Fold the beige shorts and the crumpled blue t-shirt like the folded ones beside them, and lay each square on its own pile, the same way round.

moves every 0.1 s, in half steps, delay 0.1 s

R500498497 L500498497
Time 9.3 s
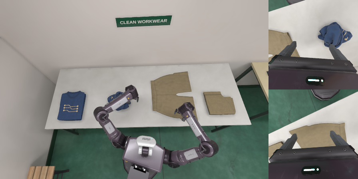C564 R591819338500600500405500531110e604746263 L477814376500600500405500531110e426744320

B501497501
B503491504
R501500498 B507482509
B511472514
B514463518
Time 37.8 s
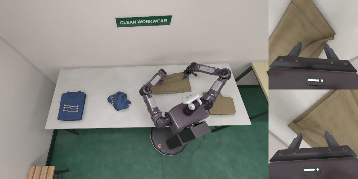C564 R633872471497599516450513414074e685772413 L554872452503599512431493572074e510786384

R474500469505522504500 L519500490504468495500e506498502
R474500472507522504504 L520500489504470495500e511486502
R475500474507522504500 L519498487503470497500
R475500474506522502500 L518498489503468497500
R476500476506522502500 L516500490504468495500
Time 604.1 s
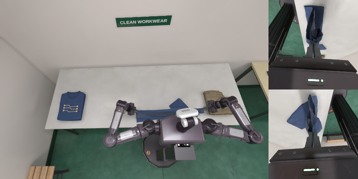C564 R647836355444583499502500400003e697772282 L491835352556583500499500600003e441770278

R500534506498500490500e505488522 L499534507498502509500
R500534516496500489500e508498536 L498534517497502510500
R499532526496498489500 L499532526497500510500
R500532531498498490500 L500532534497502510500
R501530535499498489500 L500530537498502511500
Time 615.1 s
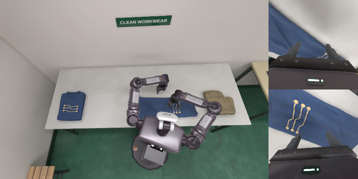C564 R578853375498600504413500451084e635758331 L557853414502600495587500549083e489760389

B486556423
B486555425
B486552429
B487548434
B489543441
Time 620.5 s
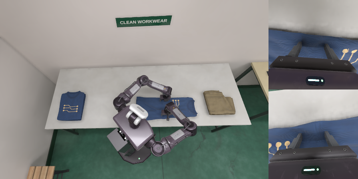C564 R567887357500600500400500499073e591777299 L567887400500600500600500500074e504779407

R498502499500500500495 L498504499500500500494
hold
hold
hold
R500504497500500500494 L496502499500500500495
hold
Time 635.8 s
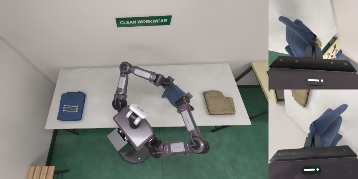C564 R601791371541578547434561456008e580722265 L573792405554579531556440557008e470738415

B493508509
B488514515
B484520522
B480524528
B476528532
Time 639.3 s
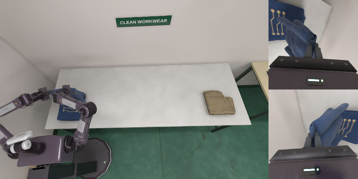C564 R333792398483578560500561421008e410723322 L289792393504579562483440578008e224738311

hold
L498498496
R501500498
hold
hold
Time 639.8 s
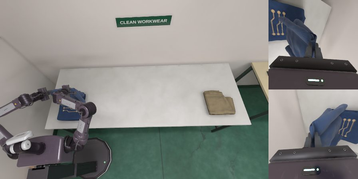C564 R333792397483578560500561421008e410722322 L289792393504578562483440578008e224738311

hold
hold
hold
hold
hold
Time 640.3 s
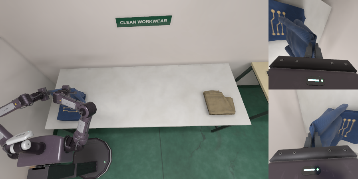C564 R333792397483578560500561421008e410722322 L289792393504579562483440578008e224738311

hold
hold
hold
hold
hold
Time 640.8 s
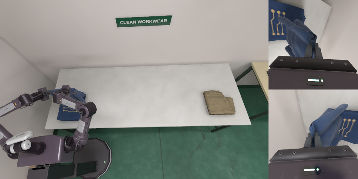C564 R333792398483578560500561421008e410722322 L289792393504579562483440578008e224738311

hold
R496498502 L497498503
R493496508 L492498509
R488496514503500500500 L488496516503502500500
R483498517 L486496522504502501500
R482496521504500498500 L481496528504502501500
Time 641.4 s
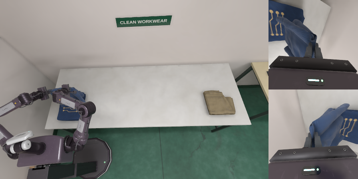C564 R331791400483578561500561421008e408723323 L287792395504578562484439577008e223739311

R479496527506502500500 L480496533504502501500
R478496531506502500500 L477496539504502501500
R478496534506500500500 L478496541504502501500
R480496536506500500500 L479496540507502501500
R481496534506500500500e463504516 L482494540507504501500
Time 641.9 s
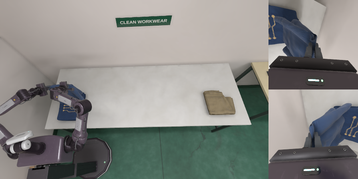C564 R325791408484575564500565424008e400723327 L281791406504576565486436576008e223741312

R481496534506500500500e464504514 L482494540504504501500
R484494534506500500500 L485496539504502501500
R487496536506502500500 L489496541507502501500
R490498536506502500500 L490496542507502501500e514502512
R493498536506500500500 L492496540506504502500
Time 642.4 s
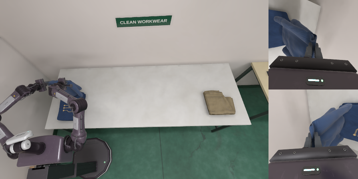C564 R320790419485572567499568427008e391725331 L276791418506573569489432573008e223743314

R496496536506500500500 L493494539506504502500
R497496537506500500500 L497496540506502500500
R497496537506500500500 L499498538506502500500
R500500537506500500500e475514513 L500502540506502502500
R501504538506498500500e480516514 L500504540506500502500
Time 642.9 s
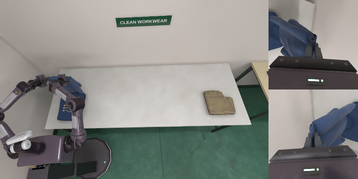C564 R318790430486569571500571430008e385728334 L274790430507569572492429570008e227744318

R501512538506496500500e482522518 L501510538507498501500
R501516538506496500500e483528520 L501514538
R501518535506496500500e489536522 L503518537504500501500
R501516533506496500500e493542526 L501518533506500502500
R502514528504496501500e495542525 L501516527
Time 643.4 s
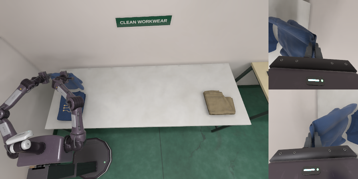C564 R318794442484566573502574433008e382734338 L274794442506566575493426567008e234747324

R503514524504498501500e496540520 L503512521504500501500
R503510515e491530516 L501508514
R503504508503500500500 L501504508503500500500
R502500501 L502500501
hold
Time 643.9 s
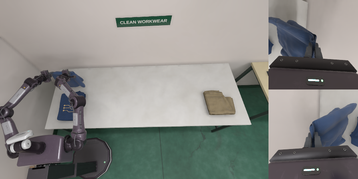C564 R318798449483564575503576435008e382741342 L274798448506564576493424564008e237750327

hold
R503498497
hold
hold
L503498497
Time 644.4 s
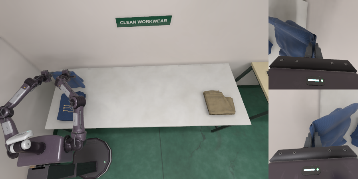C564 R318798449483564575503576436008e382741343 L274798449506564577493424564008e237750327

R504498495
hold
hold
hold
hold
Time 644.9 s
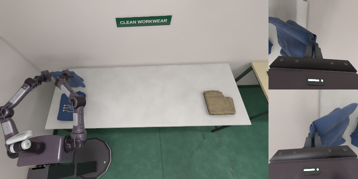C564 R318798449483564575503576436008e382741342 L275798449506564577493424564008e237750327

hold
hold
hold
hold
hold
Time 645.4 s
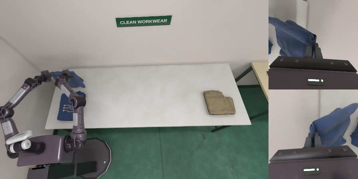C564 R318798449483564575503576436008e382741342 L275798449506564577493424564008e237750327

R501500493 L501500493
R500504487500498500500 L500502487
R500504484 L500504484
R500506482501498498500 L501506480
R500508479 L500508476502498501500
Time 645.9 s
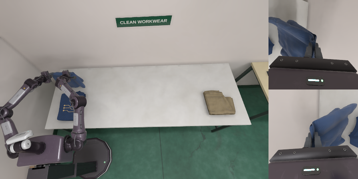C564 R318799447482564575504576436008e383741342 L274799447506564577493424564008e236750326

R498510475 L498510475
R499512470501498498500 L499512473
R500514469 L499514470499500502500
R500514466500496500500 L499514465
R501514462 L500514460
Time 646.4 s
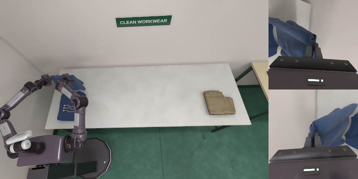C564 R317803440482564575506577436008e387740342 L274803440504564577494424564008e230751323

R501514456500496500500 L500512457
R501514453e512494495 L502512454e480500486
R501514453500496500500 L502514452e480498483
R502514452500494500500 L500514450
R502514452 L499516452
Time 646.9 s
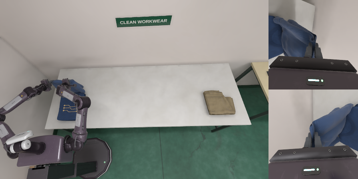C564 R317808428479564574508577436008e392738340 L273808427504564577494424564008e223751318

R501514453500496500500 L502514454
R501518453501496498500 L502516454502500501500
R501520453501496498500e507498498 L502520454
R502520454e504498498 L501522453
R501520456501498498500 L502522454500500503500
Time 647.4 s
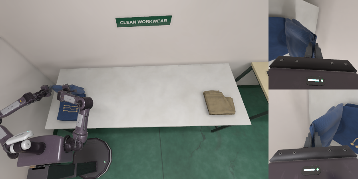C564 R317813415477564574511577437008e397737339 L274813415504564577494423564008e216753312

R501524456501496498500 L502524454
R501526456 L502524457
R501528456500498497500 L502526457502500501500e489504488
R501526456501496498500 L502526457
R501526456501496498500e495504503 L502526457
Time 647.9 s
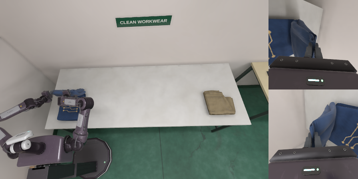C564 R317820404476563573514577438008e398738339 L274820403503563577495423563008e212755308

R501528459 L504528459500500503500
R501528459501498498500 L504528459
R503528460501496498500 L503528460
R501528462 L503528463502500501500
R501530462501500498500 L503530463
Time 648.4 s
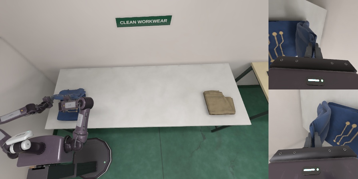C564 R317828393474563573516578439008e397740340 L274828392502563578496422563008e209758305

R501532462e478510510 L501532462502500501500
R501532462501500498500e475512510 L501530462502500501500
R501532462e477516512 L503532463500500503500
R503532463501500498500 L503534463
R504534464 L503532466502500501500
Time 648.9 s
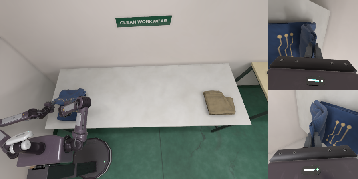C564 R317838383475563574517578440008e392743343 L274838382501563578498422563008e206762303

R503534466503500500500 L503534466503500503500
R502534464503500500500 L503534466
R502536464501500498500 L503534466502500501500e491528489
R503536466501500498500 L503536466e489534485
R503536466 L503536466502500501500e492530488
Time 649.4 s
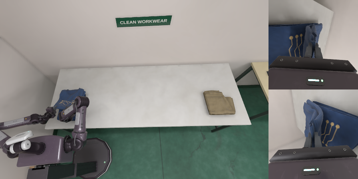C564 R317848374476562575518579441008e385751346 L275848373500562579499421562008e204768301

R502536464 L502536467e494526489
R502536467 L503536469e497522495
R502536467503500500500e469538505 L503534469e502516504
R503534469 L505534470e508516515
R504532471 L502532473503500500500e513518522
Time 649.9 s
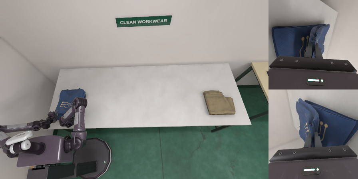C564 R317859365476561576518579442008e377762349 L275859364499561579499421561008e203775299

R502532473 L502530476e514522520
R502528476 L503528479e513526519
R503526479 L501526477e511528515
R501522480 L501522480e508530507
R501518480 L504518483e506532502
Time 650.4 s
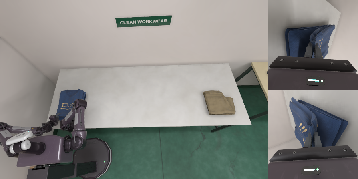C564 R317867359476561576518580442008e372773349 L275867358499561579499421561008e206781304

R502516483e500526500 L505516485503500500500e507528504
R502514486e508528499 L500514487e507522501
R502510489e511522499 L502510489e503518500
R503508490e508516499 L505508491e503514497
R504504493502500501500e503506500 L502504494e500508497
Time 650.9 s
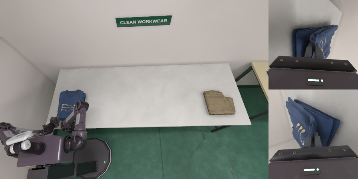C564 R317872356476561576518579442008e373782349 L275872355500560580499420560008e208788305

Re500496500
hold
hold
hold
hold
hold
hold
hold
hold
L503498497
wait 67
R501496498 L504498498e494506489
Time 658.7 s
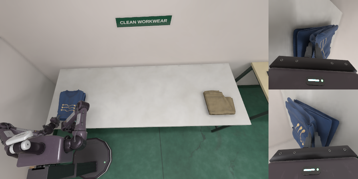C564 R318872356476560576518580443008e374784349 L275872355500560580499420560008e208789305

R501494498500500500508e509496502 L503496500500500500508e492506485
R501494498e514496502 L503494500e490504487
R503494500500500500518e511492502 L504494501502500501518e492506488
R504492501e510490501 L504494501e493506486
R504492501500500500518e510490501 L503494503500500500518e492504485
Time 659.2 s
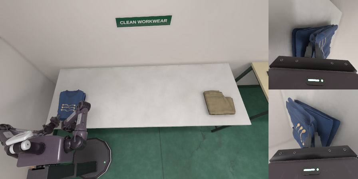C564 R318871356476560576518580442014e377784349 L275871356499560580499420560014e207791302

R502494501e504490501 L503494503e492502485
R500494500 L503496500e493504486
Le497504492
R503498497 L503498497
hold
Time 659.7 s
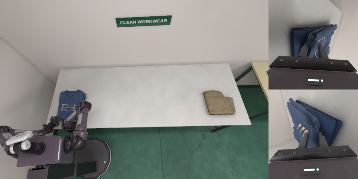C564 R318870357476560576518580442032e379783349 L275870357499560580499420560032e205792299

hold
hold
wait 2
R501498496
R503498487e510516498 L503498490
R504498477500498500500e526540494 L503498479e502510491
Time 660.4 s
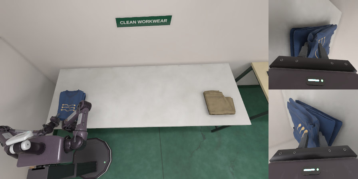C564 R318870357476560576518580442032e379783349 L275870357499560580499420560032e205792299

R505498467e544566485 L503498469e499524486
R507496461502498501500e558586473 L503498460e502530483
R510496458e556576469 L501496459500500503500e500530482
R507496461503498500500e543552471 L501496462e499530480
R505494470503496500500e526526482 L502496470e500522482
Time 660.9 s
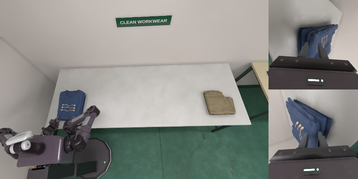C564 R320870348475560576519580443032e392802343 L275870348499560580500420560032e205798295

R504492477e514510493 L500496479e499514486
R503490487499498502500e513498498 L502492489500500500500e496504486
R502490494497498500503e511494499 L502488494497500500503e493496484
R503482497496500499500e525500492 L501482496e487492478
R503472497496500499500e541508483 L501472498497500500500e484488470
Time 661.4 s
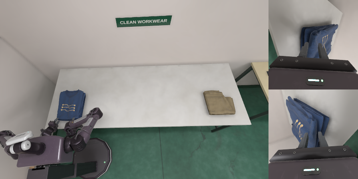C564 R320868344474561575521579443032e398807340 L275868344499561579500421561032e205801291

R503466497496500499500e545522473 L501466498496500499500e482486469
R501464498497500500504e543534463 L501464498497500500500e484484470
R501470498497500500500e531530466 L503470500497500500500e487484478
R502478501 L503478500
R502488501
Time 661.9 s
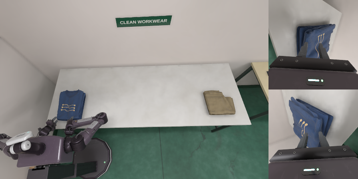C564 R321860344474564572521577440036e410814331 L275860345499564577500423564035e200798283

L501496498
hold
L503498497
R501496498500500500503 L504498498500500500503
R502492510 L503494508
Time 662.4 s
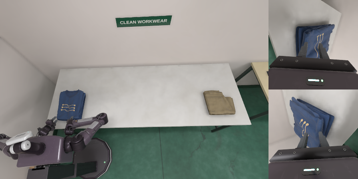C564 R321859345474564573521577440036e411815330 L275859345499564577500423564035e200797282

R502490523500502500506 L502488523500500500507
R503484534500506500500 L500486531
R503482537498506499500 L501484535497502500500
R503480539498506499506 L501480538497502500506
R502478541500506500500 L497480537e496496489
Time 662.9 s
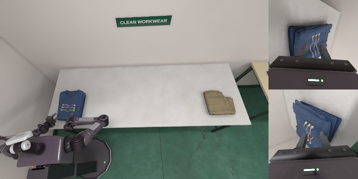C564 R321855353478565573520576438047e413818327 L275855354500565576500424565047e197791279

R502478541500506500500 L496482536e503510500
R502476544500506500506 L495482540497500500506
R503470552499506502500 L497474550
R502464559499508502506 L494470556496500499506
R503464558498510499500 L494468556
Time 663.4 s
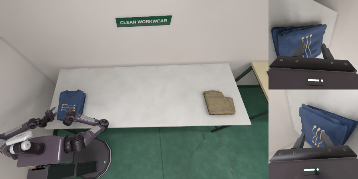C564 R321849367482566573516575436059e411827319 L273849367500565576500424565059e198793281

R504468548498510499500e451538471 L494470547497498500500
R503480524e484510491 L496480526
R503490505e507496504 L502494504499500502500
R503492500500500500511e508500499 L504496498499502502511
R501482514493502499500e449532464 L501488514490502499500
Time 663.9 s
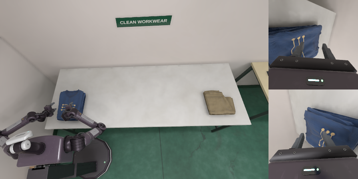C564 R321844376486567573513574434067e402836312 L272844375500567574500426567067e202794289

R502472531481506497513e381554440 L497478531479500500513
R506474539473508495500e353538447 L495472540473500501500
R507474538470506495500e361508478 L494470537470500501500e535468575
R506480521480504499500e423494500 L497478521477498502500e524466552
R505490504e497496510
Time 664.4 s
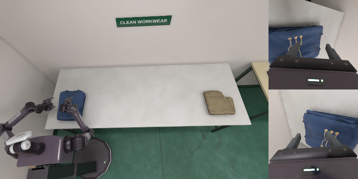C564 R322838385491582557511558419084e373844300 L270837385500581558500442581084e208791304

R505494497501500498500e532500512
Re536498513
Re534498513
Re531498513
R500500500500500500513e526496512 L500500500500500500512
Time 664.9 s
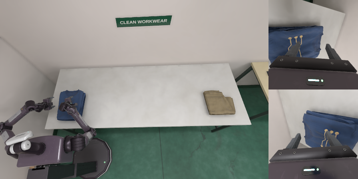C564 R322837385492582557512557419084e377844302 L270837384499582557500443582084e210789307

R503490508492502501500e488492516 L501490508493500499500
R509476521480504499522 L500478518479502500522e521452540
R506472524474504496500 L498470524472502499500e528418548
R506474521474504496509 L496470523473500501524e527416542
R507478514479504497500e466486524 L498476514479500500500e526434531
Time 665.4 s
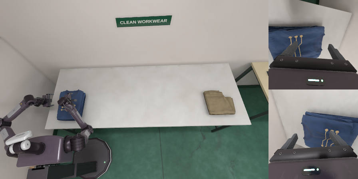C564 R323832389495590543510544411109e370840308 L270833389500590543500457590108e213780313

R506482505486504498500 L499480507486498501500e521452518
R504486501491502498500e488484524 L502486501492498501500e514474512
R503492500 L501492498497500500500e508492507
L503498497
hold
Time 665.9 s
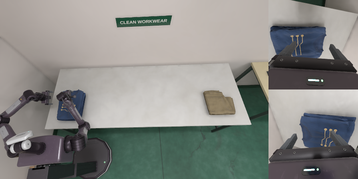C564 R324829391497594534509534406110e363836315 L269830391500594534500466594110e217768317

hold
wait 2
L504498498
hold
hold
R504498495e505490497 Le502492501
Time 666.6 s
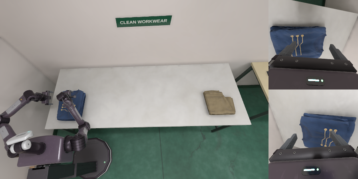C564 R324829391497594534509534407110e363836315 L269830391500594534500466594110e217768317

R511492491504500501500e511496491 L499490492506500500500
R520482483510500501500 L494482482510500501500e482488482
R532474472517500502500 L491472471516500500500e469474463
R538464464521500503500 L489462464521500500500e464464450
R544462461521500503500 L489460461523500501500e463466445
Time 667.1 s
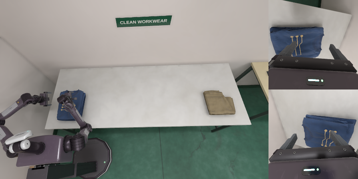C564 R329825387496590543509543410110e368837311 L267825387500590543500457590110e213764312

R543460463521500503500 L487460463523500501500e466480447
R543464466521502503500 L487462463521500500500e468498449
R543464466521502503500 L489462464521500500500e469504447
R541462464523500501500 L487460463523500501500
R541462464521500500500 L487460463523500501500
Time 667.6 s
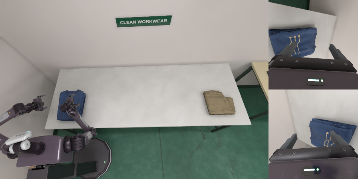C564 R340814377494579562507562422110e378843303 L263815377500579562500438579110e203760296

R533468471517500502500 L491468471518500500500
R523478480511500502500 L494478479511500499500
R513490490 L498490490506500500500
L501496498
hold
